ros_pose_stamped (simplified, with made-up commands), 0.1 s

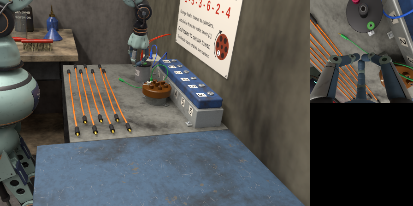R 534 78 118, 0 18 -98, 45 -88 -16, 5, tips 0 -13 143, 8 5 142, -9 5 142. Base. Camera 192 -1217 552, 30 86 -42, 95 -29 8
pose: {position: {x: 0.5341, y: 0.0783, z: 0.1182}, orientation: {x: -0.969, y: -0.232, z: -0.020, w: 0.087}}
gripper: {position: 0.0052}
thumb: {thumb_x: 0.0000, thumb_y: -0.0126, thumb_z: 0.1434}
index: {index_x: 0.0079, index_y: 0.0046, index_z: 0.1419}
middle: {middle_x: -0.0086, middle_y: 0.0051, middle_z: 0.1420}
base: {forward: 0.0000, left: 0.0000, turn_left: 0.000}

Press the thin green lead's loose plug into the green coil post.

pose: {position: {x: 0.5233, y: 0.0931, z: 0.1186}, orientation: {x: -0.967, y: -0.198, z: -0.012, w: 0.159}}
gripper: {position: 0.0229}
thumb: {thumb_x: 0.0000, thumb_y: -0.0197, thumb_z: 0.1471}
index: {index_x: 0.0169, index_y: 0.0094, index_z: 0.1466}
middle: {middle_x: -0.0176, middle_y: 0.0098, middle_z: 0.1465}
